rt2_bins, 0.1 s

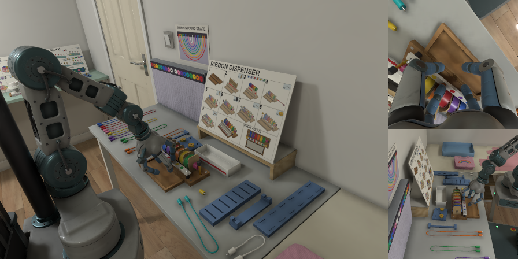R 336 255 47, 34 7 -94, -20 98 0, 60, tips 0 -40 157, 39 0 157, 0 40 157, -40 0 157. Base. Camera 157 -544 605, 33 82 -46, 91 -41 -9

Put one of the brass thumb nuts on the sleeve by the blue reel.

0 128 128 129 128 128 128 159 128 128 128 128 128 128 128 128 128 128 128 128 128 128 128
